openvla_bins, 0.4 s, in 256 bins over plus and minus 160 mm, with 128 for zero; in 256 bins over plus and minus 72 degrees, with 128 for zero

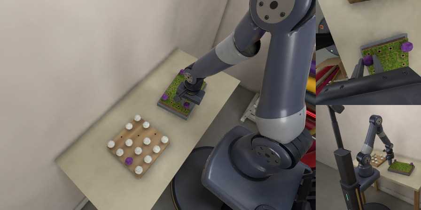R 138 -1 788, 0 52 85, -85 -44 27, 28. Base. Camera 770, -1 -52 -86

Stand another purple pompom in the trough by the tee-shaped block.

128 132 135 128 128 129 44 128 128 128
